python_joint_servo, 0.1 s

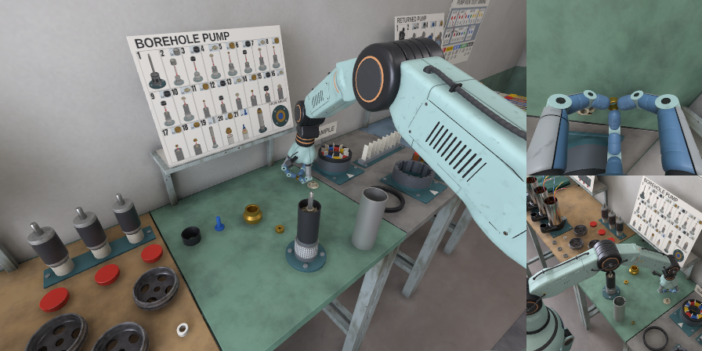R joints 18 57 60 7 48 -13, 636 -211 829, 14 -1 -99, 98 -16 14, 12, tips 0 -15 132, 12 7 132, -12 7 131. Torso joints 269. Base. Camera 75 308 1336, 70 -46 -55, -57 -82 -3
arm.servo_j([0.323, 0.989, 1.045, 0.115, 0.837, -0.222])
arm.gripper.move(0.012)
arm.move_thumb(0.000, -0.015, 0.132)
arm.move_index(0.012, 0.007, 0.132)
arm.move_middle(-0.012, 0.007, 0.131)
torso.move(0.269)
base.move(0.000, 0.000, 0.000)

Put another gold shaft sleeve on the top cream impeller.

arm.servo_j([0.319, 0.853, 1.222, 0.117, 0.798, -0.223])
arm.gripper.move(0.000)
arm.move_thumb(0.000, -0.011, 0.129)
arm.move_index(0.005, 0.003, 0.128)
arm.move_middle(-0.007, 0.004, 0.128)
